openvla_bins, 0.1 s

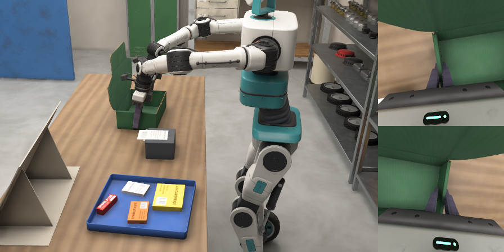R -193 -132 2089, -17 81 57, 13 -55 82, 20. L -226 -8 1875, -20 86 46, 13 -44 89, 9. Base. Camera 868, 2 -89 -45

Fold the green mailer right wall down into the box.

128 128 128 128 129 129 17 128 128 128 128 128 128 0 128 128 128
